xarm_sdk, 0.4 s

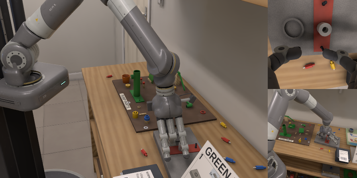R 650 3 67, 13 -2 -99, 44 -90 7, 41, tips 0 -34 158, 30 120 161, 0 31 160, -30 124 157. Camera 818 -793 675, -31 83 -46, 94 35 0
arm.set_servo_cartesian([649.7, 2.9, 67.1, 175.7, -6.1, 26.6])
arm.set_gripper_position(230)
arm.move_thumb(0.0, -33.6, 158.1)
arm.move_index(30.3, 120.0, 161.2)
arm.move_middle(0.0, 30.8, 159.9)
arm.move_ring(-30.3, 124.3, 157.2)

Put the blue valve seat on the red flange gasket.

arm.set_servo_cartesian([580.3, 82.2, 83.4, 178.2, -3.3, 16.1])
arm.set_gripper_position(173)
arm.move_thumb(0.0, -29.7, 157.0)
arm.move_index(30.3, 123.1, 158.0)
arm.move_middle(0.0, 26.3, 158.6)
arm.move_ring(-30.3, 122.5, 159.1)
